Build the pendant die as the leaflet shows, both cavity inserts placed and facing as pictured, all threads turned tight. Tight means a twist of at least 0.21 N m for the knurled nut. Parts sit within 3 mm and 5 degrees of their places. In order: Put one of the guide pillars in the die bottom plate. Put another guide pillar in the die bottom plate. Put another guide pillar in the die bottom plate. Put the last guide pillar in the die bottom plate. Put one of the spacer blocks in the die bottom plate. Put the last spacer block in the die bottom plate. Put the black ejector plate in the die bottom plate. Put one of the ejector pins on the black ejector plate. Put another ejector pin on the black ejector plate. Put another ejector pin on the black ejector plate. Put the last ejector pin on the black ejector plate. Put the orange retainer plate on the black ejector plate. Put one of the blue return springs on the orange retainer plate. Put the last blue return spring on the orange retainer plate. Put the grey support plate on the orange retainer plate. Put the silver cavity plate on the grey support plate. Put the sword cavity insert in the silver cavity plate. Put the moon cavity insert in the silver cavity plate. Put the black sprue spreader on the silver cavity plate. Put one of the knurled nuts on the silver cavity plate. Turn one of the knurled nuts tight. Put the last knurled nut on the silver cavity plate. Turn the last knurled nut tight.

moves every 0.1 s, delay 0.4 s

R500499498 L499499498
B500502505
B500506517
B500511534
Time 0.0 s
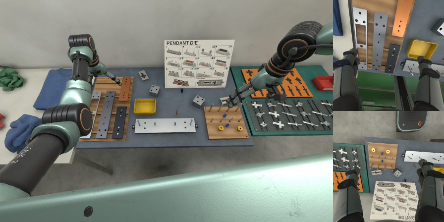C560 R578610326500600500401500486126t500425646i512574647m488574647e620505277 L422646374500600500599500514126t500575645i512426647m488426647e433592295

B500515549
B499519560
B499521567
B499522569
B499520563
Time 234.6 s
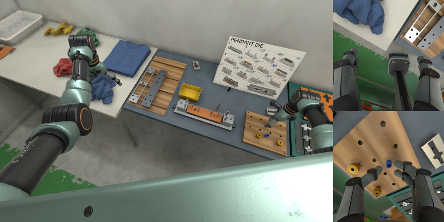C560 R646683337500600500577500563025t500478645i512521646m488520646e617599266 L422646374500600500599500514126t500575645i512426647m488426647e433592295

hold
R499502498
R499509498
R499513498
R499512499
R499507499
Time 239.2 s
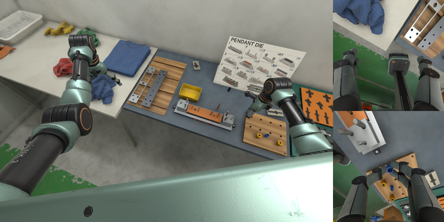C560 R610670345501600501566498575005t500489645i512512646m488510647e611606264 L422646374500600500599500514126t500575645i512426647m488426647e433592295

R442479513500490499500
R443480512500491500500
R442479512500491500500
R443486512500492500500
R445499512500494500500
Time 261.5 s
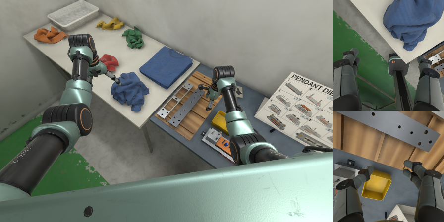C560 R560673364498600504520496598067t500457646i512541647m488541647e569618281 L422646374500600500599500514126t500575645i512426647m488426647e433592295

R478507506499465499500
R476509506499465498500
R476510506499468498500
R477512505500474499500
R482513504500482499500
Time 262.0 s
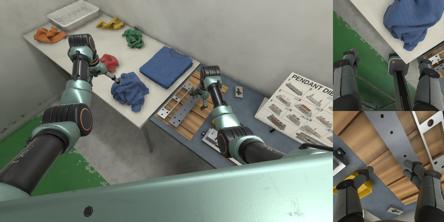C560 R548678368498600501459499591067t500457646i512541647m488541647e559616287 L422646374500600500599500514126t500575645i512426647m488426647e433592295

R490508501500490500500
hold
R501499499501500500500
R501499499
hold
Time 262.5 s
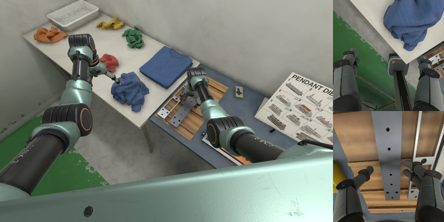C560 R536685371501600499422502562067t500457646i512541647m488541647e550610294 L422646374500600500599500514126t500575645i512426647m488426647e434592294

R500500498
R499507499
R499514500
R500515500
R501512498
R501506498
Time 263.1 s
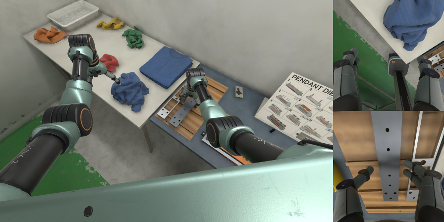C560 R536685371501600500421501561067t500457646i512541647m488541647e549610294 L422646374500600500599500514126t500575645i512426647m488426647e433592294

hold
hold
hold
hold
hold
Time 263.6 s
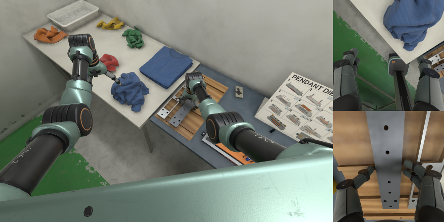C560 R536692371501600499421501562067t500457646i512541647m488541647e549608296 L422646374500600500599500514126t500575645i512426647m488426647e433592294

hold
R500498498
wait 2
Rt500504500i500496500m500496500
Rt500505500i500495500m500495500
Rt500505500
Rt500505500i500495500m500495500
Rt500505500i500495500m500495500
Rt500505500i500495500m500495500
Rt500500499i500500499m500495500
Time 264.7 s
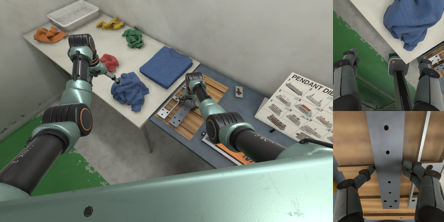C560 R536692371501600500421501562062t500460646i512539647m488540647e549608296 L422646374500600500599500514126t500575645i512426647m488426647e433592294

Rt500505499i500496499m500497499
Rt500511498i500492499m500493499
Rt500515497i500489498m500490498
hold
Rt500514497i500488498m500489498
R501498498
R503498495
R506498490
R510498484
R514499477
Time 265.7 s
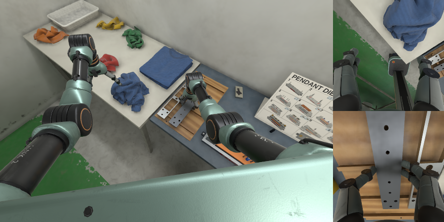C560 R536692371501600500421501562053t500465645i512535646m488535646e549608296 L422646373500600500599500514126t500575645i512426647m488426647e433592294

R518499472t500511498i500485498m500486498
R521499470
R522499469
R522499470
R520499471
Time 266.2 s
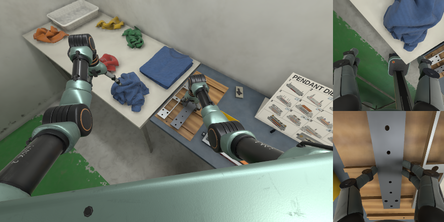C560 R539692366501600500421501562053t500467645i512537647m488537647e551614288 L422646373500600500599500514126t500575645i512426647m488426647e434592293

R518499474
R515499478
R512499483
R507499489
hold
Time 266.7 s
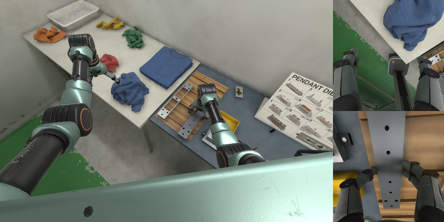C560 R549692352501600500421501562053t500466645i512536647m488536647e559623273 L422646373500600500599500514126t500575645i512426647m488426647e433592294

hold
hold
R500499499
hold
hold
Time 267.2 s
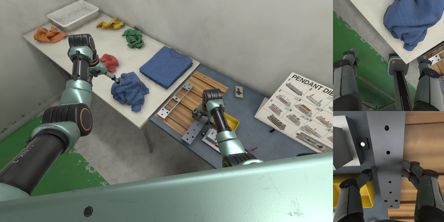C560 R553692346501600500421501562053t500466645i512536647m488536647e562625267 L422646374500600500599500514126t500575645i512426647m488426647e433592294

hold
R500499499
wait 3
Rt500509498i500491498m500492498
Rt500503500i500497500m500498500
Rt500499500i500501500m500501500
Rt500498500i500502500m500502500
Rt500497500i500503500m500503500
Rt500495500i500504500m500504500
Rt500494500i500505500m500506500
Rm500503500
hold
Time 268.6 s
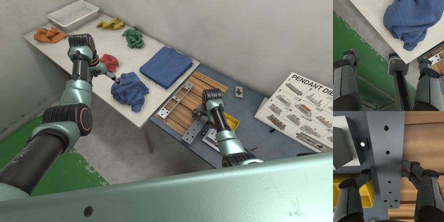C560 R553692346501600499421501562057t500463646i512537647m488538647e562625267 L422646374500600500599500514126t500575645i512426647m488426647e433592295

hold
R500500499501500501500
R501502498504500506500
R502504498507500510500
R503504498508500510500
R501503498507499508500
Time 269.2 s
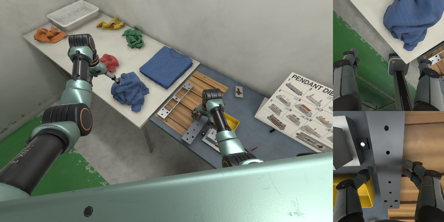C560 R553692346501600499421501562068t500457646i512542647m488542647e562625267 L422646374500600500599500514126t500575645i512426647m488426647e433592295

R500501499504499505500
hold
hold
hold
Rt500505500i500495500m500495500
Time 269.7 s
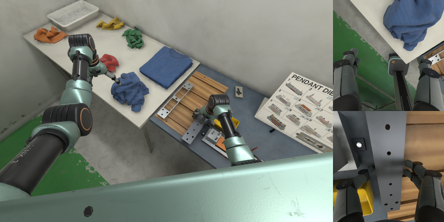C560 R553694346487599510422484560068t500457646i512542647m488542647e569626261 L422646374500600500599500514126t500575645i512426647m488426647e433592295

hold
Rt500505500m500495500
Rt500505500i500495500m500495500
Rt500505500i500495500m500495500
Rt500505500i500495500m500499500
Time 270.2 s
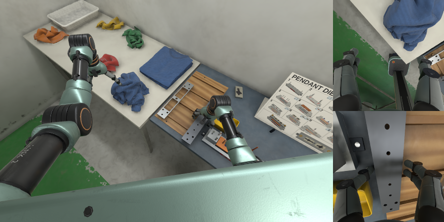C560 R553694346486598511422482560067t500458646i512542647m488541647e570626261 L422646374500600500599500514126t500575645i512426647m488426647e433592295

Rt500501499i500499499m500499499
Rt500514497i500490498m500489498
Rt500525492i500480495m500480495
Rt500532489i500474493m500474493
Rm500475494
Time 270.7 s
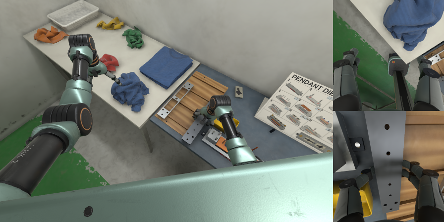C560 R553694346486598511422482560055t500464646i512536647m488537647e570626261 L422646374500600500599500514126t500575645i512426647m488426647e433592295

Rt500531489i500474493m500474493
Rm500474494
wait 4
R500497499
hold
hold
R500489499
R500479499
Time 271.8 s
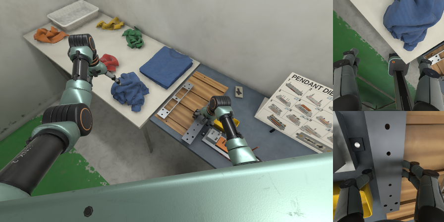C560 R553694346485598511422482560050t500467645i512535646m488535646e570626260 L422646374500600500599500514126t500575645i512426647m488426647e433592294

R500466500
R501451499
R505443494500497500500
R512443488500492500500
R524455478500482500500
R533471471500473500500
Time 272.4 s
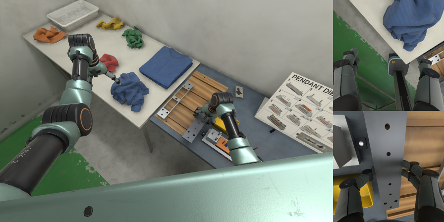C560 R553686345485598511422482560051t500467645i512535646m488535647e571626259 L422646373500600500599500514126t500575645i512426647m488426647e433592294

R534486471500468501500
R531492474500467501500
R529494475500467501500
R526495476500467501500
R525496477500468500500
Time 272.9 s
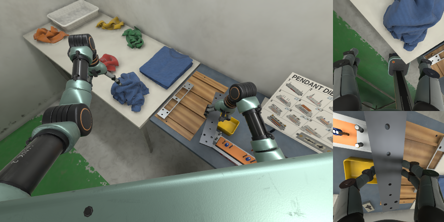C560 R565665336483598506408482534050t500467645i512535646m488534647e589622256 L422646373500600500599500514126t500575645i512426647m488426647e433592294

R526495476500468500500
R527494475500468500500
R529494474500467500500
R530495473500469501500
R530496473500472500500
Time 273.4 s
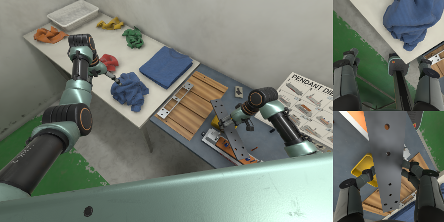C560 R580665323481598494405481474050t500467645i512535646m488534647e611609250 L422646374500600500599500514126t500575645i512426647m488426647e433592294

R524501477500480500500
R516506483499488500500
R508503491499494500500
R502498497
hold
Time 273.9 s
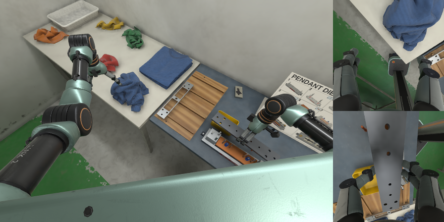C560 R595666310487598485434480427050t500467645i512534646m488534647e628589246 L422646374500600500599500514126t500575645i512426647m488426647e432592294

hold
R499494498
hold
R498491498
R497487497
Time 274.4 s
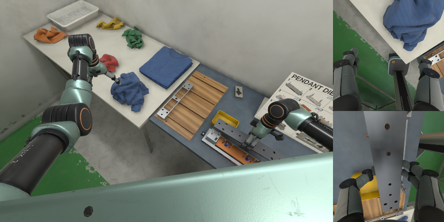C560 R599669307487598483440479423050t500467645i512535646m488534647e630585245 L422646374500600500599500514126t500575645i512426647m488426647e432592294

R492486490501500500500
R484490480503501501500
R481497476502501502500
R486505482
R492507492
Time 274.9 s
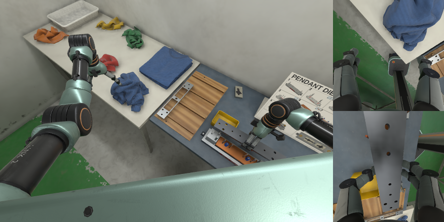C560 R598667306487598484440479423050t500467645i512534646m488534647e631583245 L422646374500600500599500514126t500575645i512426647m488426647e432592294

R497503498
R499499500
hold
R499495499501500500500
hold
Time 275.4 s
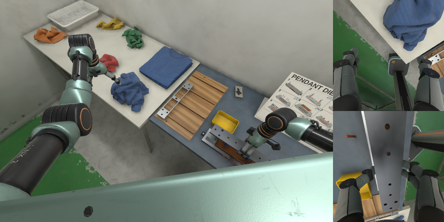C560 R592670298485598486440480423050t500467645i512535646m488534647e634578243 L422646374500600500599500514126t500575645i512426647m488426647e432592295

hold
R498495499
hold
hold
hold
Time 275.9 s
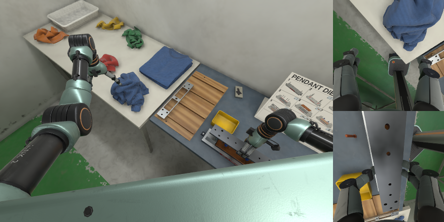C560 R592671298485598486440480423050t500467645i512535646m488534647e633579242 L422646374500600500599500514126t500575645i512426647m488426647e432592294

hold
R497495498
hold
R498495499
hold
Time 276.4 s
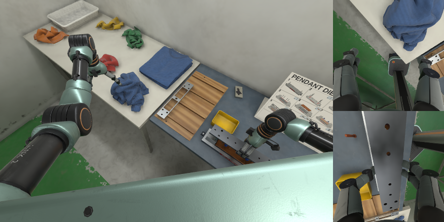C560 R592671298485598486440480423050t500467645i512535646m488534647e633580241 L422646374500600500599500514126t500575645i512426647m488426647e432592294

hold
hold
R499497499500500501500
R499499499i500475494m500474492
R499499499
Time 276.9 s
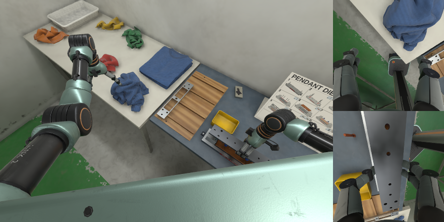C560 R592671298485598486440480423050t500467645i512535646m488534647e633581241 L422646374500600500599500514126t500575645i512426647m488426647e432592295

R499498499
R499497499
hold
R499496499
R499496500
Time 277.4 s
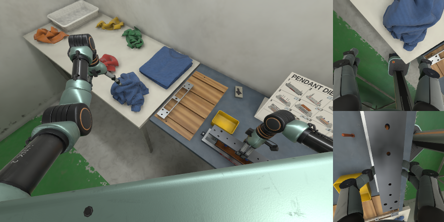C560 R592673298484598486440479423050t500467645i512535647m488534647e631583240 L422646374500600500599500514126t500575645i512426647m488426647e432592295

R499496499
R498496499
hold
R499496499
R499496499
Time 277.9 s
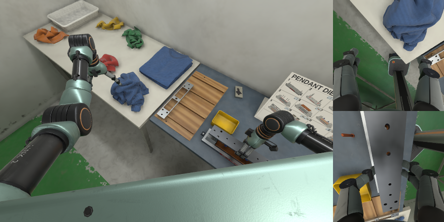C560 R592674298484598486440480423050t500467645i512535647m488534647e631584239 L422646374500600500599500514126t500575645i512426647m488426647e432592295

R499496499
hold
hold
hold
R498492499499500499500
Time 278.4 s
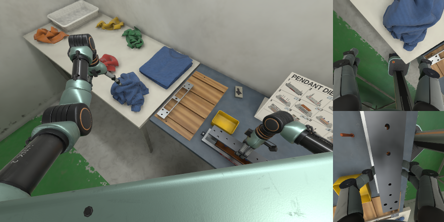C560 R592674298484598486440479423050t500467645i512535647m488534647e630586239 L422646374500600500599500514126t500575645i512426647m488426647e432592295

R498490499499500498500
hold
hold
hold
R499496499
R499498499499500499500
